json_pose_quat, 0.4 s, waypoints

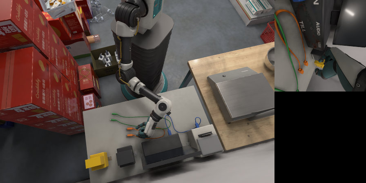R 333 -570 938, -63 -51 -58, 65 -76 -4, 13, tips 15 27 124, 15 67 126, 6 44 74, -10 40 66, -22 39 59. Base. Camera 412 -649 1844, -23 29 -93, 82 58 -3
{"arm": {"position": [0.333, -0.570, 0.938], "rotation": [0.143, 0.830, 0.319, -0.435], "gripper": 0.013, "thumb": [0.015, 0.027, 0.124], "index": [0.015, 0.067, 0.126], "middle": [0.006, 0.044, 0.074], "ring": [-0.010, 0.040, 0.066], "little": [-0.022, 0.039, 0.059]}, "base": [0.000, 0.000, 0.000]}

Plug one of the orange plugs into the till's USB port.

{"arm": {"position": [0.331, -0.586, 0.910], "rotation": [0.143, 0.848, 0.295, -0.416], "index": [0.015, 0.066, 0.125], "middle": [0.007, 0.044, 0.074], "little": [-0.021, 0.039, 0.059]}}
